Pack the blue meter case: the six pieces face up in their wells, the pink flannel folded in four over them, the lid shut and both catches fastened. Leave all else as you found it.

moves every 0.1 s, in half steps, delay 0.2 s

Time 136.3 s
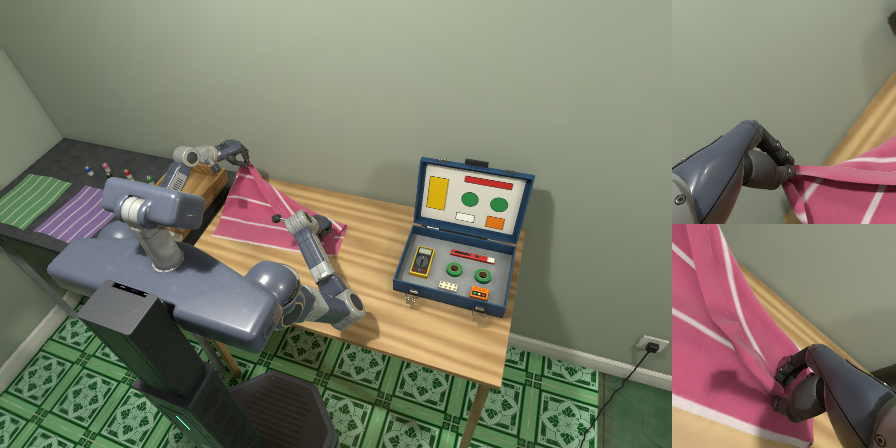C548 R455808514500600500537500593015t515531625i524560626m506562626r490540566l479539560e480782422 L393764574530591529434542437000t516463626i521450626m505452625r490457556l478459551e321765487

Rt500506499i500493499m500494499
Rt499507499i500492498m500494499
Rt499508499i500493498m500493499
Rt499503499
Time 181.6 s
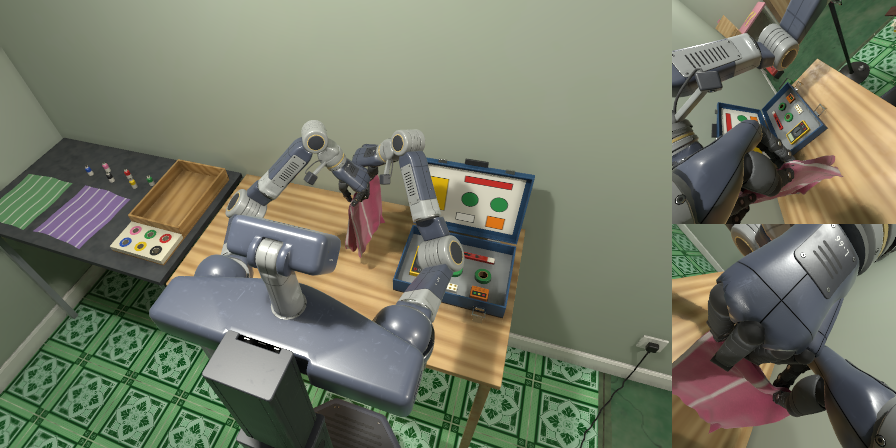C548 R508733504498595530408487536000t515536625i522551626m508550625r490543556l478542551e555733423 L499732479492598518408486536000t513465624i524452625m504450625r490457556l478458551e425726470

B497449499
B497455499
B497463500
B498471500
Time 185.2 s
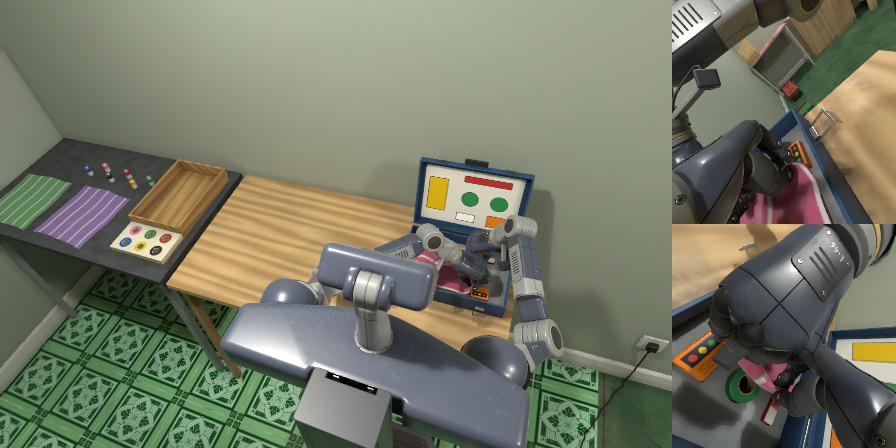C548 R588799473523595521408514536000t515536625i522551626m508550625r490543556l478542551e598764383 L578798448518598508408514537000t513465624i524452625m504450625r490457556l478458551e472766438

hold
hold
Rt504533485m497486492 Lt505470488i495515493
Rt502523491i499491496m498493495r500499502l500499501 Lt504479492i498507496m501505496r500502502l500501501
Rt501506497i501504499m499506499r500498506l501499503 Lt503495498i500492501m502493499r500502504l501502505
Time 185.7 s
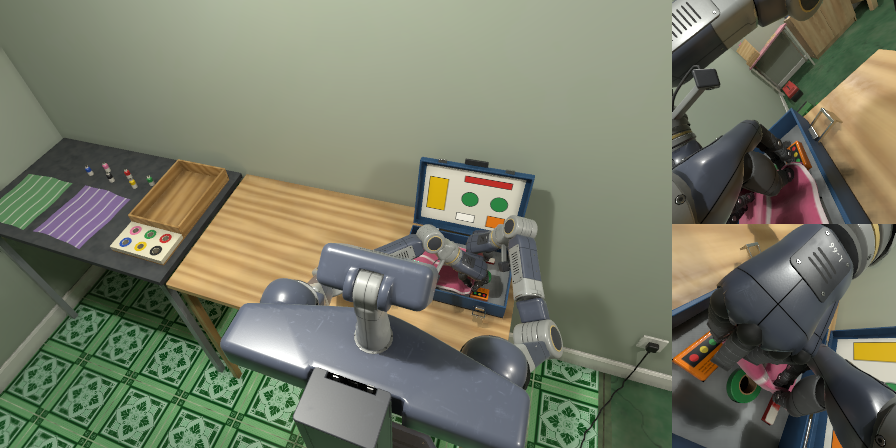C548 R588799473523595521408514536000t515536625i522551626m508550625r490543556l478542551e598764383 L578799448518598508408514537000t513465624i524452625m504450625r490457556l478458551e472766438

Rt500495499i501512500m500513500r500496507l501498507 Lt502505500i500486500m501487500r500502509l501503506
Rt500492499i500514500m499513500r500499507 Lt501508501i500485501m501487501r500501505l501501506
Rt500491501i500511500r500500504 Li499490499
Rt500496501i500504500m500503501r500500502l500500502 Lt500503501i500496500m500497501r500500502l500500502
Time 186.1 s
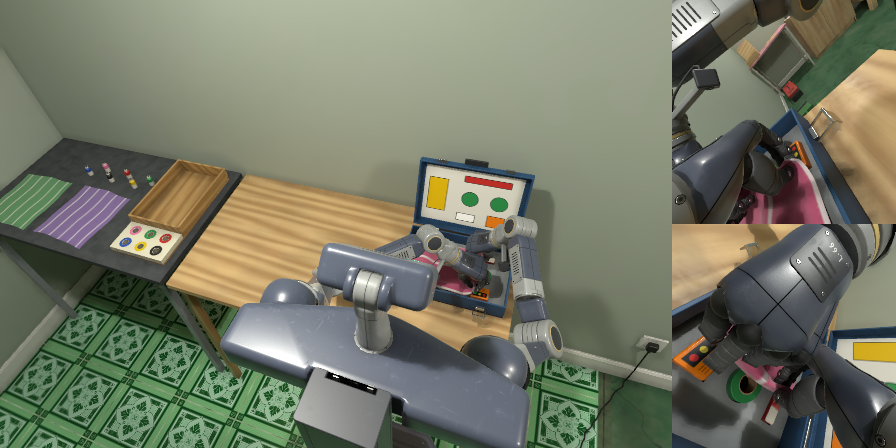C548 R588799473523595521408514536009t515535624i524558625m506560625r490540562l479539556e598764383 L578799448518598508408514537010t515466623i524442625m506440624r490459562l479461556e472766438

Ri500499500m500500501r500500501l500500502
Rm500499500r500500501 Li500501500m500501500
Ri500499500 Lr500500502
hold
hold
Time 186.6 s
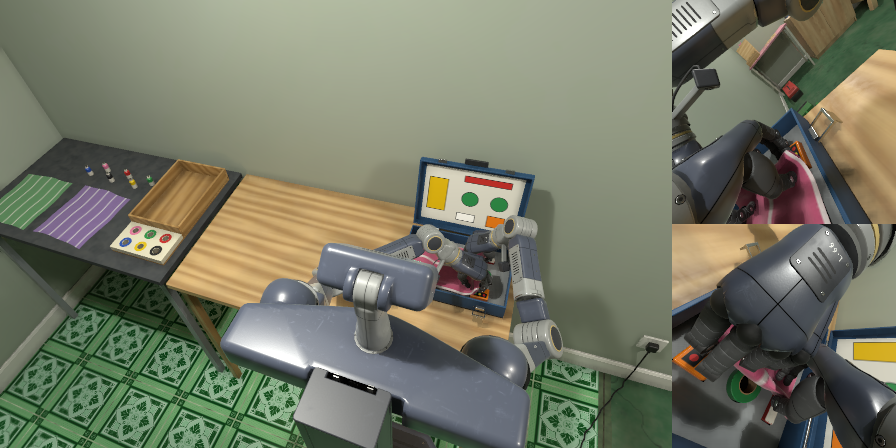C548 R588799473523595521408514536021t515529625i524564626m506564625r490540566l479539560e598764383 L578799448518598508408514537021t515471625i524436625m507435625r490460566l479461559e472766438

R514480492 L514482492t500504500i500495501m500496500
R533460485500502500500 L527462487500498500500t500513499i500487500m500487500
R547436477497506503500 L524432490499494498500t500513500i500487500m500487500
R557420470495512509500 L512408502499488498500e512460523
R575426461493522514500 L490396519500478496500t500504500e494460528
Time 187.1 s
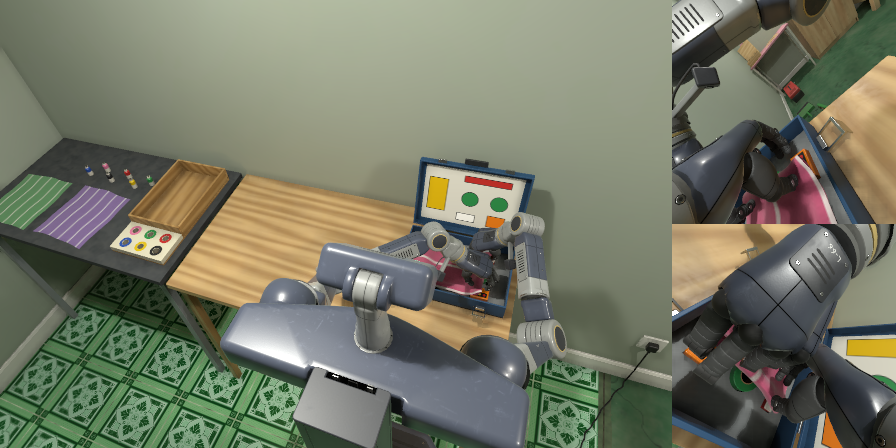C548 R594791471522596520408513538021t515529625i524564626m506564625r490540566l479539560e602761382 L582790447518598508407515535042t515481624i524425625m507424625r490460566l479461559e476762440

R591440452490530517500 L475394534499466492500e478466526
R597446447489532520500 L470394538496462491500
R595446446489532520500e538458478 L471394540497462493500
R590450450490530517500 L474398547497460493500
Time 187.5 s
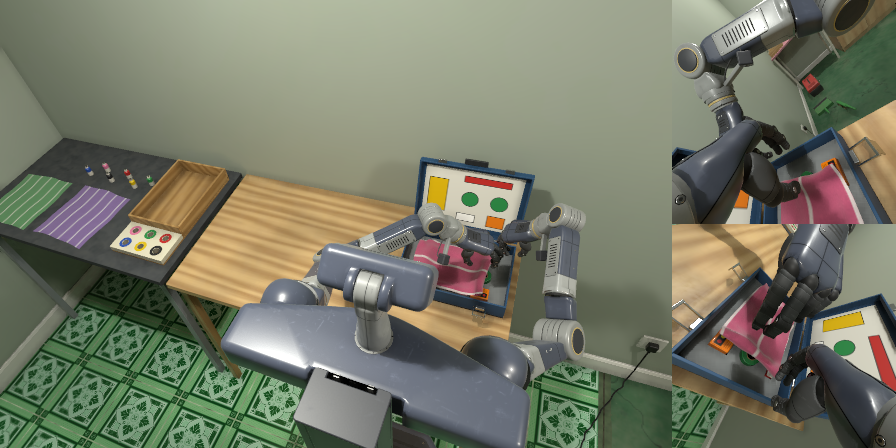C548 R613777461513599510417505555021t515529625i524564626m506564625r490540566l479539560e609755378 L579767453521597511403520513048t515485624i524422625m507422625r490460566l479461559e473754446

R581456454491528515500 L477402555496458491500
R559466465492520512500 L484410567496456491500
R538476478494512507500 L491418579496456491500
R518488491497506503500 L499432589499458492500e517448510
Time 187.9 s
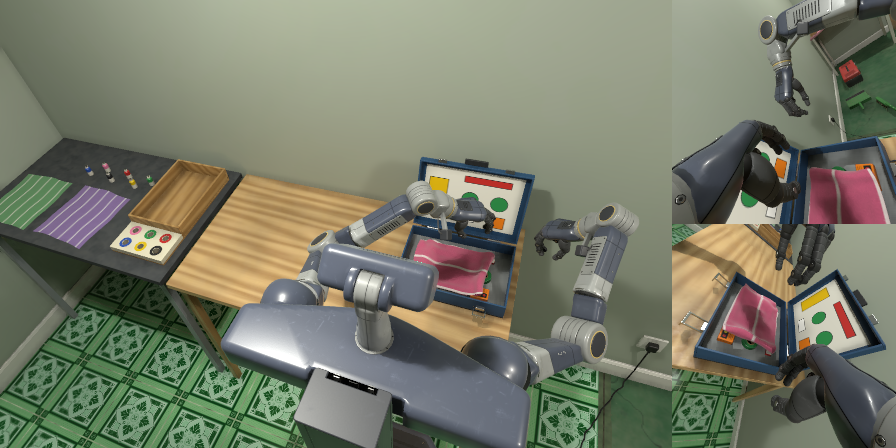C548 R631767451501600501429500571021t515529625i524564626m506564625r490540566l479539560e616746374 L575746466523596515405526481048t515485624i524422625m507422625r490460566l479461559e472745450

R503496497 L509444596499458492500e525446507
L515454602498458490500e535450501
L519462605498460490500e541454494
L519466605499462492500e547448489
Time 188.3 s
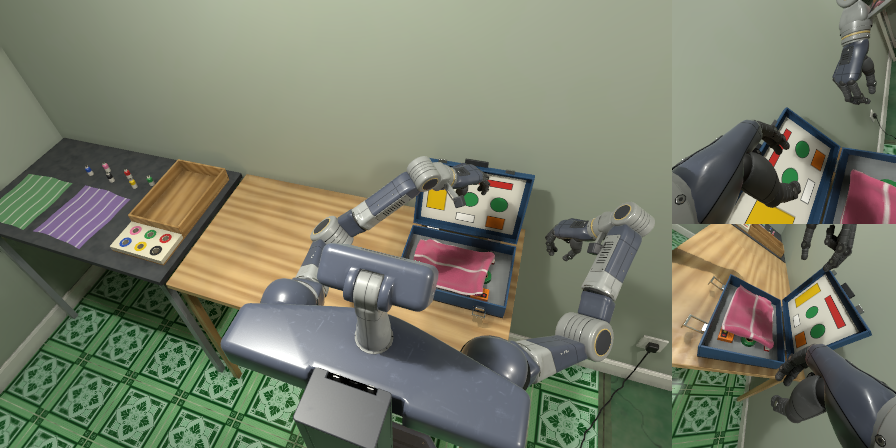C548 R633766449500600500431500572021t515529625i524564626m506564625r490540566l479539560e617745374 L577733487523595520418531451048t515485624i524422625m507422625r490460566l479461559e477733451

L519472600500462494500
L519490585500468494500
L516512565501478493500
L512536540503488497500
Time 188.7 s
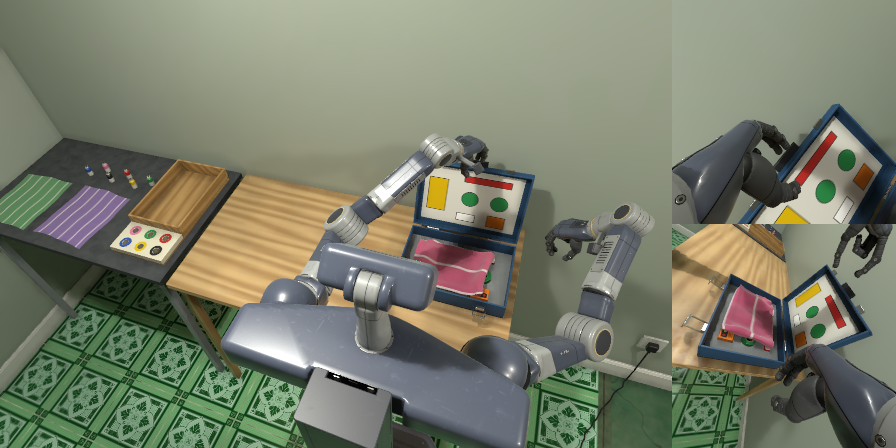C548 R633766449500600500431500572021t515529625i524564626m506564625r490540566l479539560e617745374 L582728509522595524436533430048t515485624i524422625m507422625r490460566l479461559e489722448

L509552522
L507552512
L503542507
L501522502
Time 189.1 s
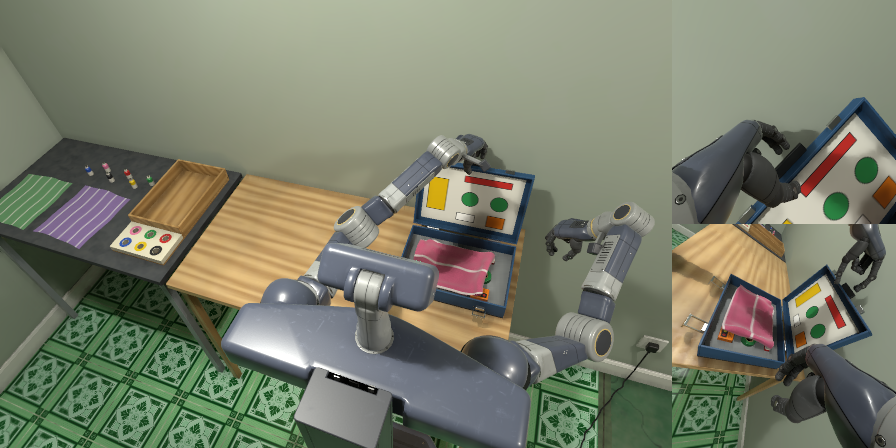C548 R633766450500600500431500572021t515529625i524564626m506564625r490540566l479539560e616745374 L584737516522594526440534427048t515485624i524422625m507422625r490460566l479461559e493723446

hold
hold
hold
hold
hold
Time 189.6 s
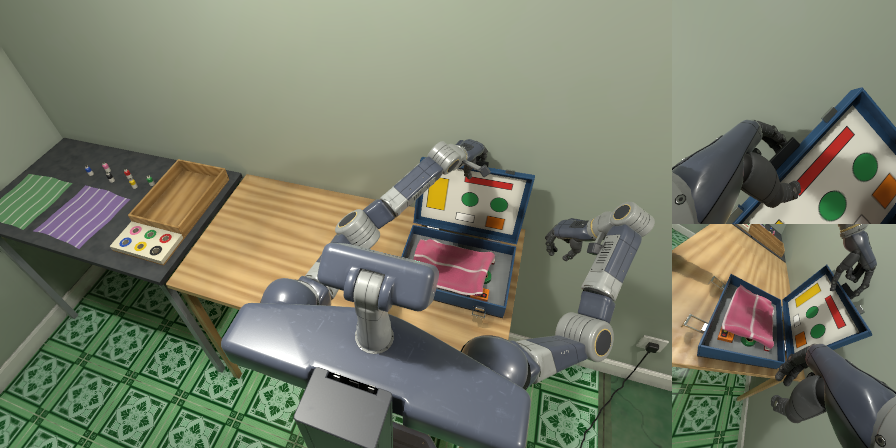C548 R633766449500600500431500572021t515529625i524564626m506564625r490540566l479539560e617745374 L585740517522594526440534428048t515485624i524422625m507422625r490460566l479461559e493725445

R496498500 L494498496
hold
hold
L495498498
hold
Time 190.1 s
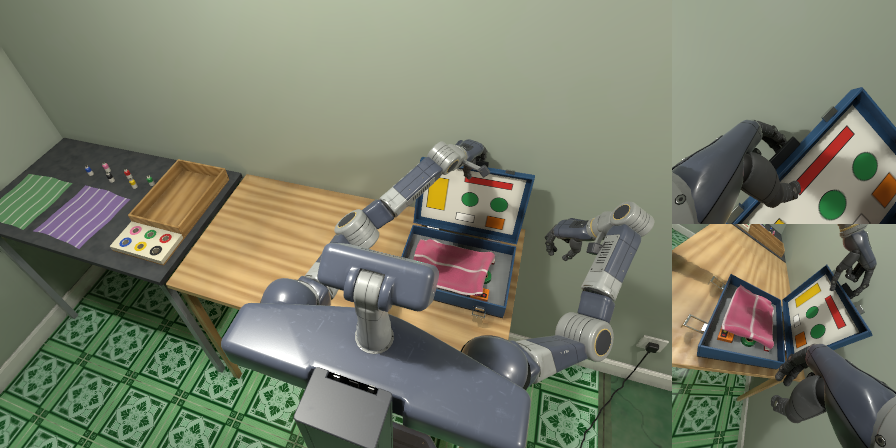C548 R633766450500600500431500572021t515529625i524564626m506564625r490540566l479539560e616745374 L585740517522594527440534428048t515485624i524422625m507422625r490460566l479461559e493725446

L496498495t500495500i500504500m500504500
L491492482t500494500i500502500m500502500r500500499
L484484466t501485497i500507499m500507498r500500497l500500498
L480480456t500497500i500502500m500502500r499500500l501500500
L480482450t501492498i499505499m500505499r500500499l500500499e470510512
L477484443t499506501i500500501m500499501r500500501l500500501
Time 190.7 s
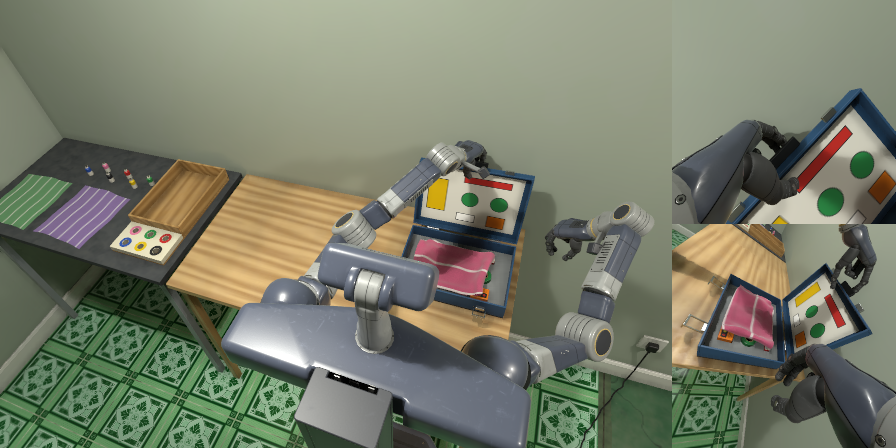C548 R633766450500600500431500572021t515529625i524564626m506564625r490540566l479539560e616745374 L583738512522594527440535428033t516475623i524426625m507427624r490460565l479461558e488728448

L471486434r500500501l500500501
L469488429
L467494425
L466500423i500501499e474518506
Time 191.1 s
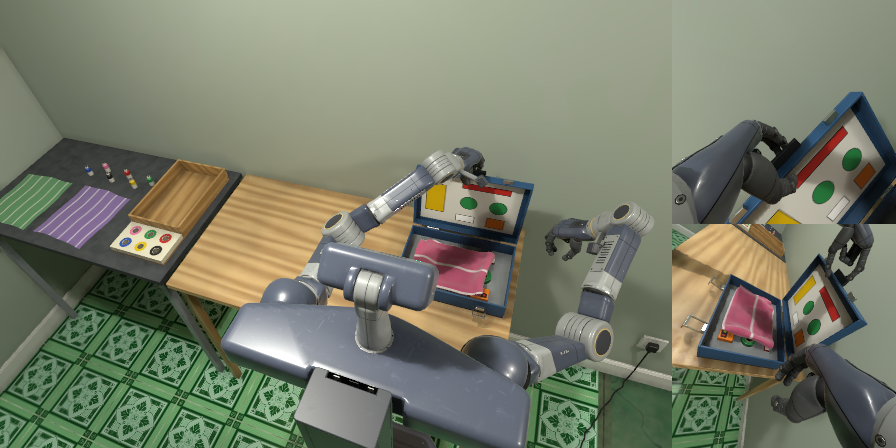C548 R633766450500600500431500572021t515529625i524564626m506564625r490540566l479539560e616745374 L578735499522594527440535428037t515479624i524426626m507427625r490460566l479461559e481732450

L468508420e474520504
L467518419501500497500e474532500
L468530416505500496500e474544495
L468546416507502495500e471552492
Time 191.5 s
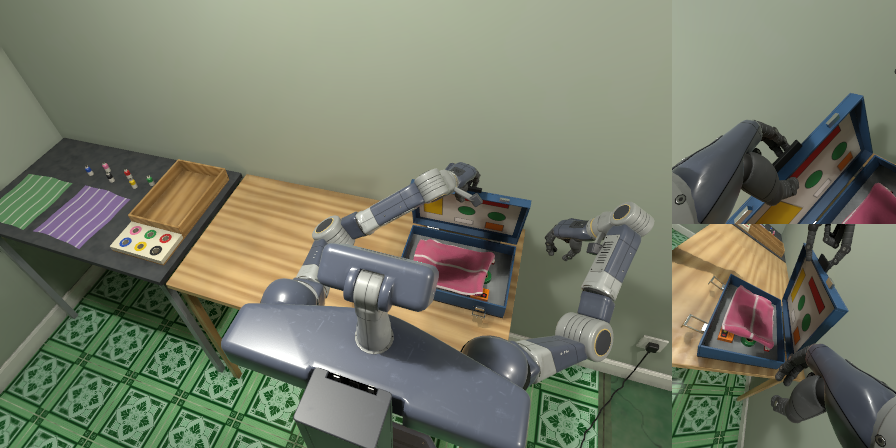C548 R633766450500600500431500572021t515529625i524564626m506564625r490540566l479539560e616745374 L571736482523593527441536428038t515480624i524427625m507426625r490460566l479461559e474738451

L466558417508504493500
L468570420510504492500
L468578427510504492500
L471586434510504492500e453574465
